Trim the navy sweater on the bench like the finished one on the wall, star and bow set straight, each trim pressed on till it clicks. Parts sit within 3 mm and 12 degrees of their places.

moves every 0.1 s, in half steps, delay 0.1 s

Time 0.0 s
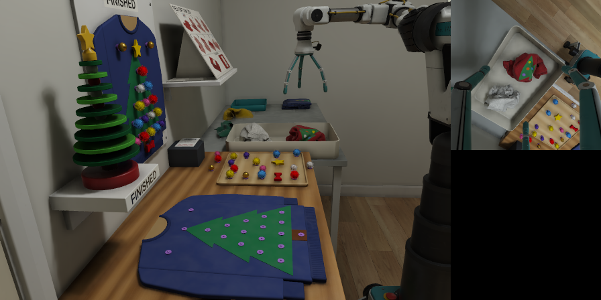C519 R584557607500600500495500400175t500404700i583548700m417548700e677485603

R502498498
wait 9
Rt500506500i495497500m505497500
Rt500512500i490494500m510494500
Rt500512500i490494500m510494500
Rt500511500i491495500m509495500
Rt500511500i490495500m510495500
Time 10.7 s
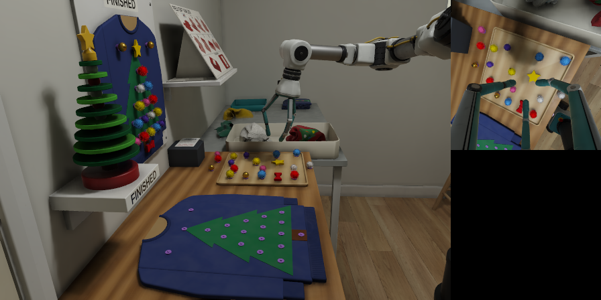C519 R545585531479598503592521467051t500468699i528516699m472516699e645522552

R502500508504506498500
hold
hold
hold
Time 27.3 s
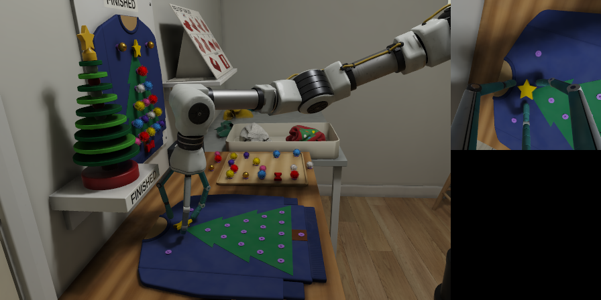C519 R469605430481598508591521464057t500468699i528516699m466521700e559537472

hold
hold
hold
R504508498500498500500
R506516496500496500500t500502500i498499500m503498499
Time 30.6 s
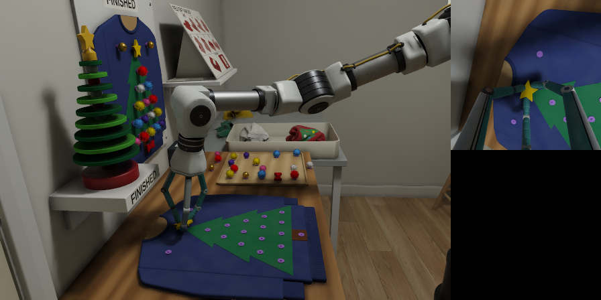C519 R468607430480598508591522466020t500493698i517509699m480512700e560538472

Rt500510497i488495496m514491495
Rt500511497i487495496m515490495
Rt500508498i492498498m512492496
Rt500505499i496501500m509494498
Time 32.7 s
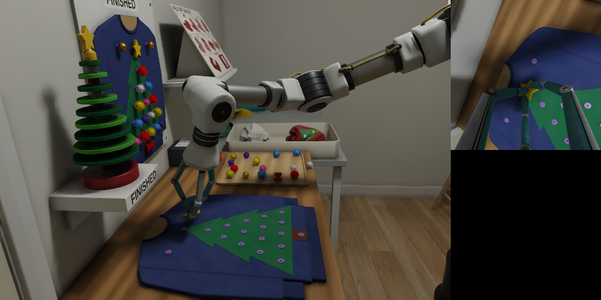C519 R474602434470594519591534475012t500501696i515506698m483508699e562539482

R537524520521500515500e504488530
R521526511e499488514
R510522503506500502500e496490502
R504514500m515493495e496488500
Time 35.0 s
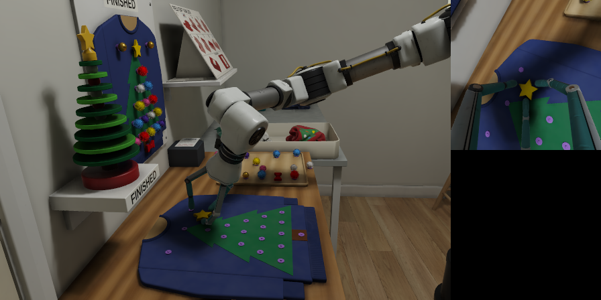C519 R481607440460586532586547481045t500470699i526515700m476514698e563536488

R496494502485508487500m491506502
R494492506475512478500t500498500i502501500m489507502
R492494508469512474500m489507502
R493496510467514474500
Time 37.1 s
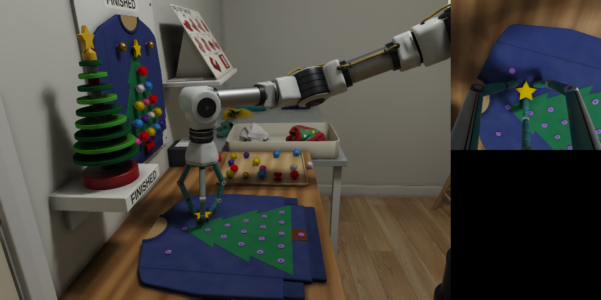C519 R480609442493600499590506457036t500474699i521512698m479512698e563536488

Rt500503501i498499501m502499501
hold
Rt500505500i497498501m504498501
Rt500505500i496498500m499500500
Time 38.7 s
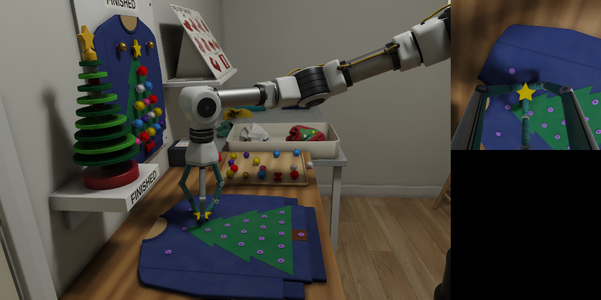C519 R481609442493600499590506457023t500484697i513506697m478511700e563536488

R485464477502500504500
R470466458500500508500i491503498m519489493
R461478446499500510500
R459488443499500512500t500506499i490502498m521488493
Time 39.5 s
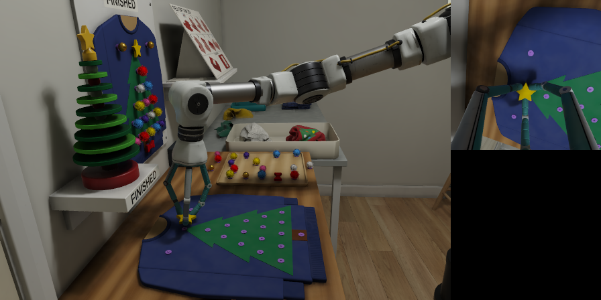C519 R471604431486599499589512457023t500485698i511507697m477511700e558532478

hold
hold
Rt499505498i491503498m523488492
hold
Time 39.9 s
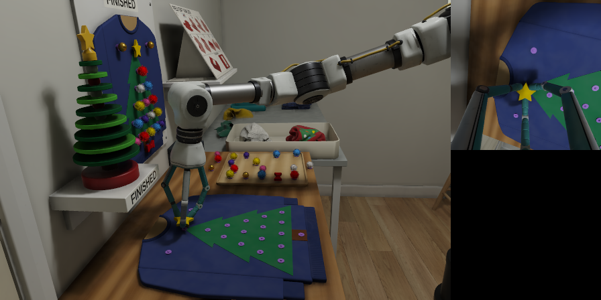C519 R470604429485599499589513457023t500485698i512507697m477511700e558532477

R502498498500498500500
R502506498500488500500
R502514498500480500500
R502518498500480500500
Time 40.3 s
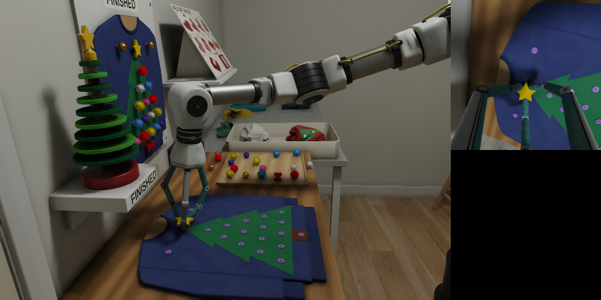C519 R470605429485599498591513460023t500485697i512507697m478511700e558532477

R502518500
R502514498
R502510498t499503499i493502498m517490494
Rt500501500i497501500m506497499
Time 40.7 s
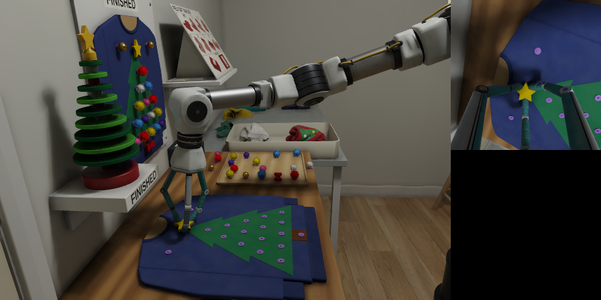C519 R470608429485599497593513466023t500485697i512507697m478511700e559533477

Rt500500499i500501500m500501500
Rt500499500i501501500m499501500
Rt500499500i501501500m499501500
Rt500498500i502502500m499501500
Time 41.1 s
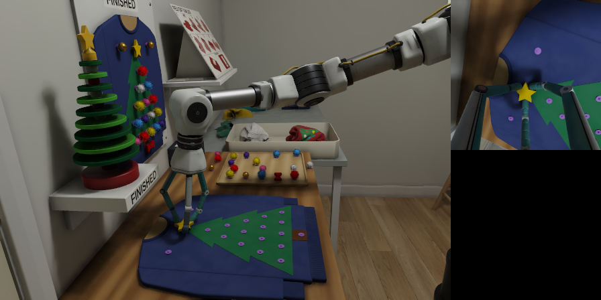C519 R470609430485599497593513467027t500483698i514508698m476512700e559533477

Rt500493500i507505500m496503500
Rt500488501i511507501m495504500
Rt500491502m498502500
Ri506503502m502500500
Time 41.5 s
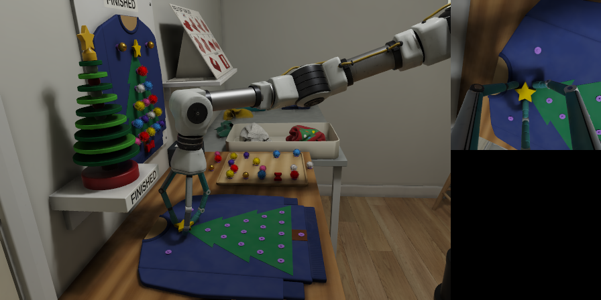C519 R470609429485599497593513467043t500473698i521513698m471516700e559533476

Ri505502502
Ri505502502
Ri505503502
Ri505503502
Ri506503502
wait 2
R502490498i506503501
R502480496i507504501
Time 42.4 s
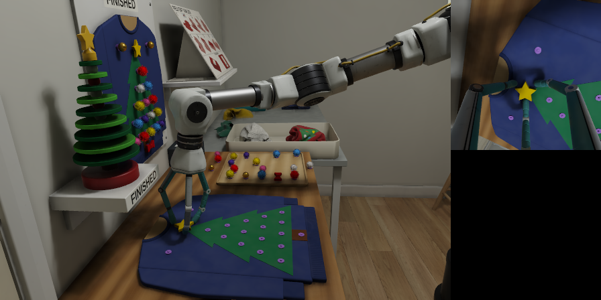C519 R470608429485599497593513467045t500471699i524514699m474515700e558533476

R502476492
R503478488i498499500
R505486490i496498499
Ri496498499
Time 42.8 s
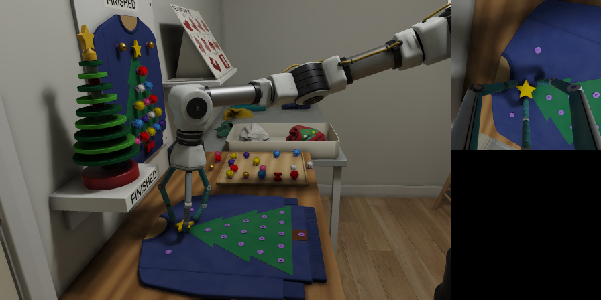C519 R470605429485599497593513467050t500471699i530517700m474515700e558532477

hold
R502496498t500503500i498499500m503498499
Rt500508500i493496500m508495499
Rt500512500i490494500m511494500
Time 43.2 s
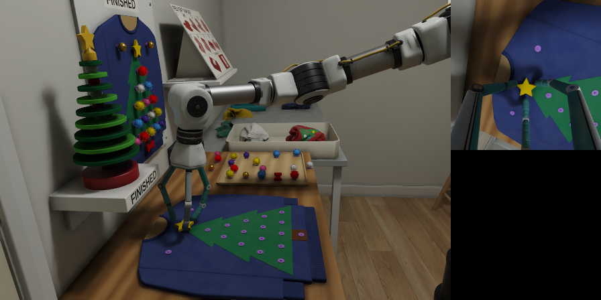C519 R470605428485599497593513467046t500472699i526515699m475515700e558532477

Rt500512500i490494500m510494500
Rt500511500i490494500m510494500
Rt500505500i491495500m505497500
Rt500504500i496498500m504498500
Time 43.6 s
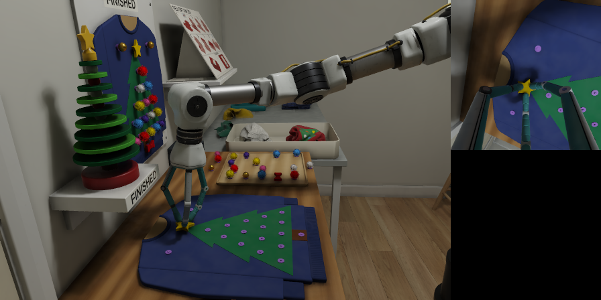C519 R470605428485599497593513467013t500488700i513507700m489506699e558532476

Rt500503499i495497498m504498499
Rt500510496i486492494m513493495
Rt500517492i476486488m521488489
Rt500516493i474485487m520488489
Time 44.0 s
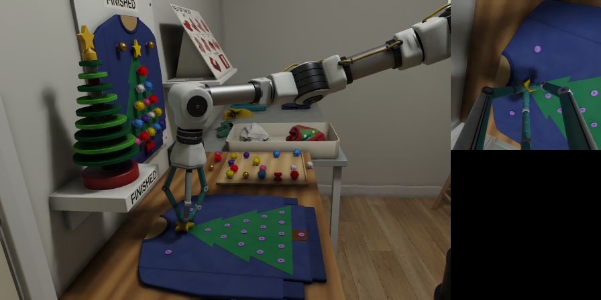C519 R470605428485599497593513466002t500495697i511506699m497503697e558532476

R500504496t500509497i488493495m511492495
R502510498t500499501i499500500m500499500
R502520498t500493502i504503502m495502502
R502528498t500498500i499500500m500499500
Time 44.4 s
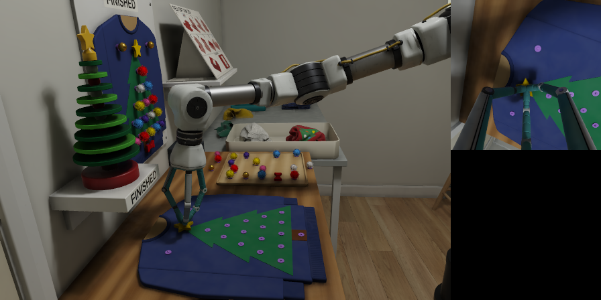C519 R470605428485599497593513467000t500494698i506503697m496504697e558532476

R502540498
R502550500t500510497i489495497m510494497
R500550500t500518493i479490491m520488491
Rt500521491i475488488m525486488
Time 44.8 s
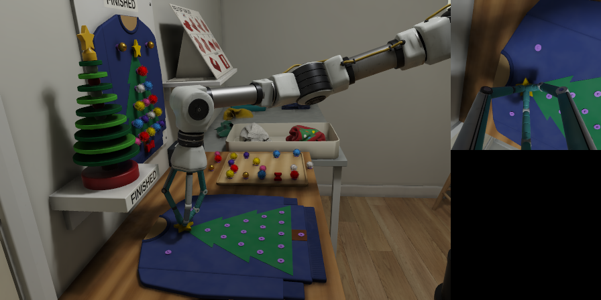C519 R470606428484599497593514467000t500492697i506501696m497503696e558533475

Ri475488489
Rt500520493m524486489
hold
hold
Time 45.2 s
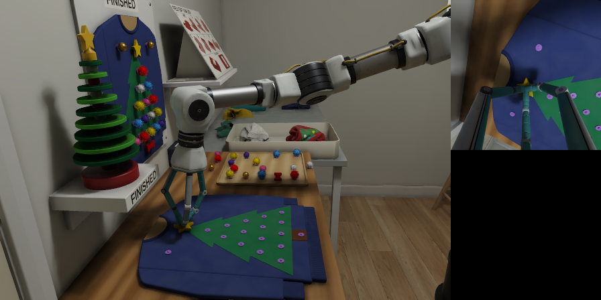C519 R470607427483599497593515467000t500494696i505500695m498501695e558533475

R504554502
R504560502
hold
hold
hold
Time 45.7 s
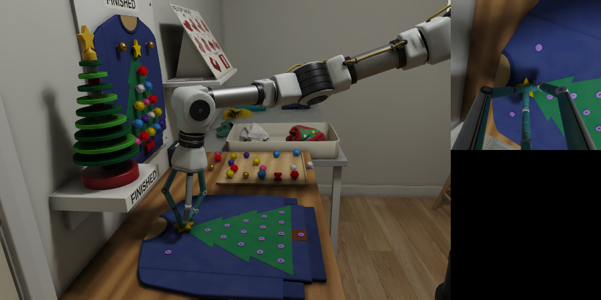C519 R470607427482598497593516467000t500494696i505500695m498501695e558533475

R504528502t500515494i479491492m518490492
R504496502t500513496i482493494m515491494
R506472504t500512496i484494495m514492495
R513448511t500511496i485495495m513493495
R538434532500498498500t500504498i492498497m506497497
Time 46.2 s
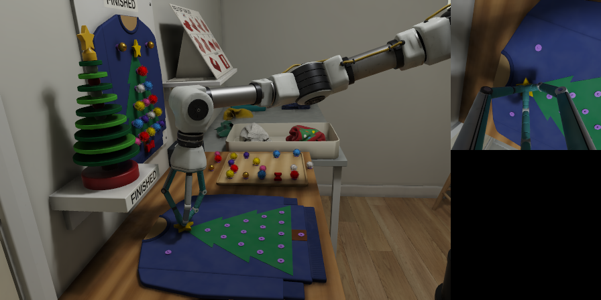C519 R470606428485599497593514467000t500493697i505500696m497502696e558532475

R565436560502496496500t500490501i507507501m491505501e527504590
R585458585502494494500t500481503i517512503m481511503
R596478598502492492500t500481502i518512503m481511503
R602490602500492492500t500490501m488507502
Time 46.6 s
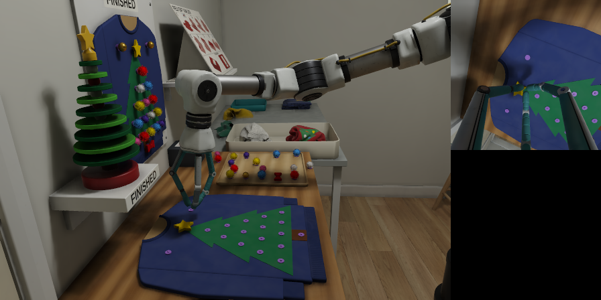C519 R476598434486599498594513468007t500488697i508504697m493504697e561532489

R604496602502492492500
R604498600502492492500
R604498600502492492500
R604498600502492492500
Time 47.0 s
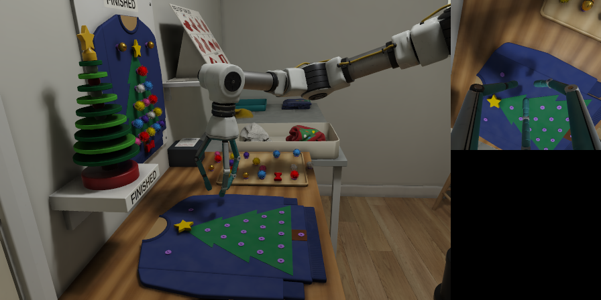C519 R494596453489599498596510473041t500473699i524513699m477514699e572535508

R604496602502492492500
R604496602502492492500
R604498600500492492500
R604498600502492492500
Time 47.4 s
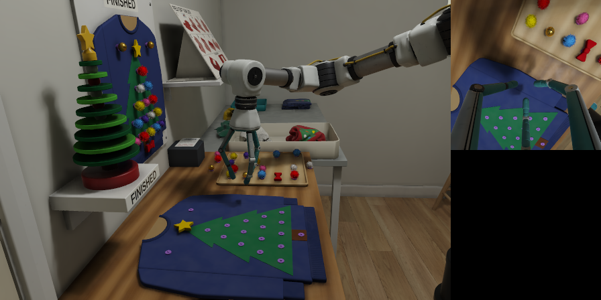C519 R509596468492600499597507477041t500473699i524513699m477514699e587535525

R602500600502492492500
R602504600502492492500
R598512598502494492500
R583528581500494492500
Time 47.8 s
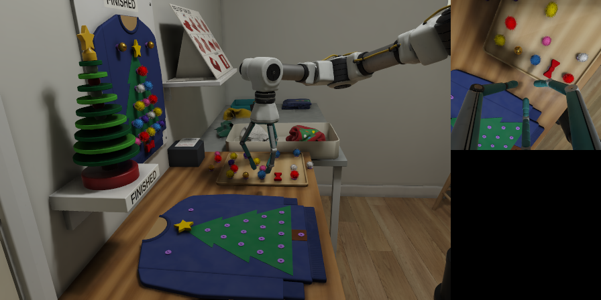C519 R528596487496600500598503482041t500473699i524513699m477514699e604532538

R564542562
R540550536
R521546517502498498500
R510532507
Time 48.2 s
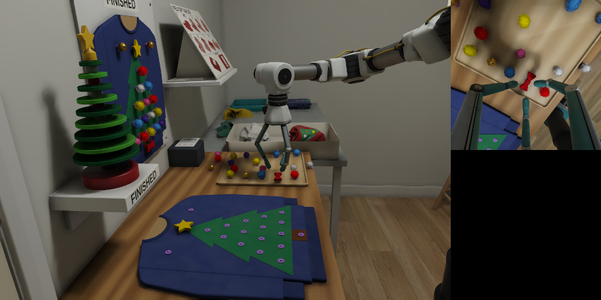C519 R540602499500600500599500484041t500473699i524513699m477514699e617530545

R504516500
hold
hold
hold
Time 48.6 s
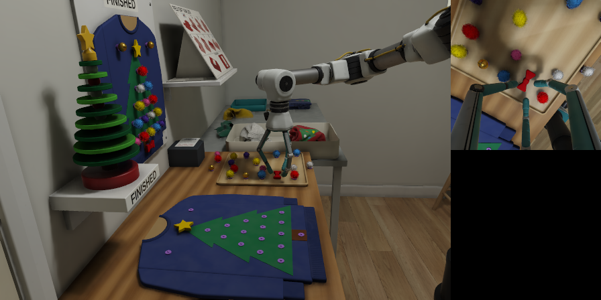C519 R541606500500600500599500485041t500473699i524513699m477514699e618531545

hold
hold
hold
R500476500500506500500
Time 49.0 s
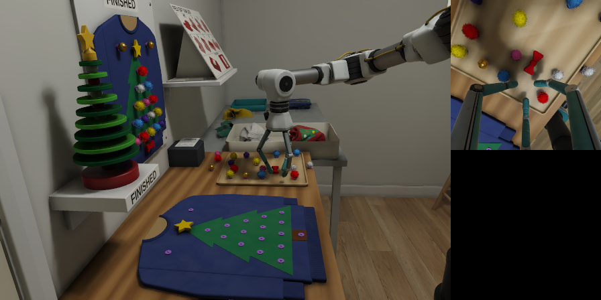C519 R541606500500600500599500485041t500473699i524513699m477514699e618531545

R500458502498514500500
R499452510496528500500
R499462516496538500500
R497474522494544498500
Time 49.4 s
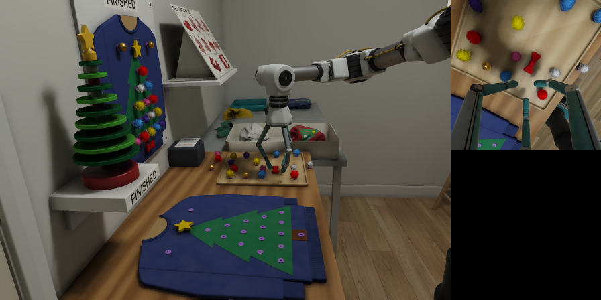C519 R541602501500600499598500478041t500473699i524513699m477514699e618530546

R494482526494548498500
R496488528494548498500
R496494528494548500500
R496496526496548500500
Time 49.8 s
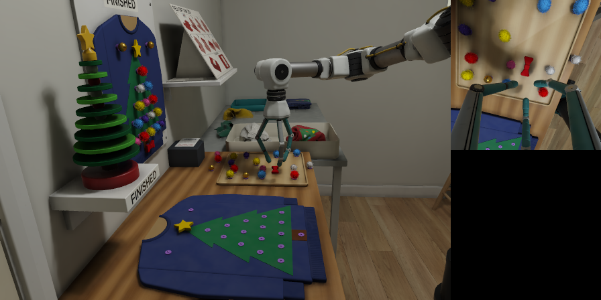C519 R540598505501600496589498454041t500473699i524513699m477514699e620528546

R494498526496550500500
R496498526494550500500
R496500528494548500500
R496504528494548500500
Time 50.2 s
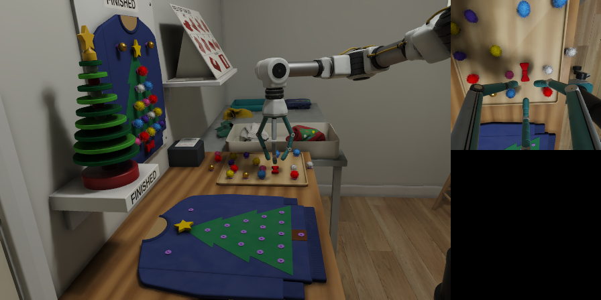C519 R539598509499600493572496431041t500473699i524513699m477514699e622528547

R496508526494548500500
R497516524494548498500
R497524522496546500500
R499534516498534500500
